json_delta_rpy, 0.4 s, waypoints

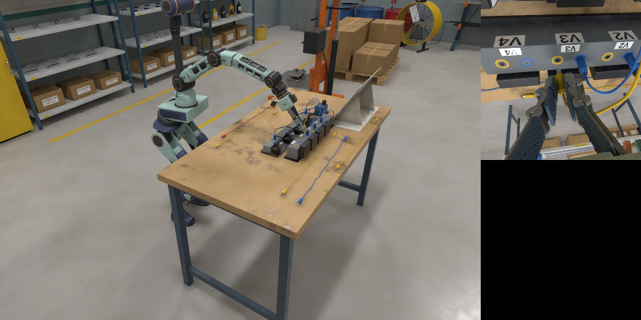R 814 -143 140, 56 4 -83, -8 100 -1, 13. Base. Camera 1185 -1739 944, -35 77 -53, 92 40 -2

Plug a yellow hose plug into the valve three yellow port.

{"arm": {"position": {"x": 2.6, "y": 1.6, "z": -14.1}, "rotation": {"roll": -0.2, "pitch": -0.4, "yaw": -0.1}, "grip": 0.00}}
